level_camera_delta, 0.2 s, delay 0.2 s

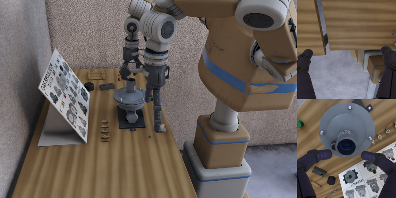R -54 508 1077, -2 100 2, -53 1 -85, 50, tips 0 -33 131, 0 33 132. L 31 393 621, 0 100 0, -16 0 99, 126, tips 0 75 146, 0 -74 147. Base. Camera 714, 3 49 87, 100 -5 0

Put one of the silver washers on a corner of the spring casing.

R462479511500426499501t500500500i500501500 L500500500 B500500500
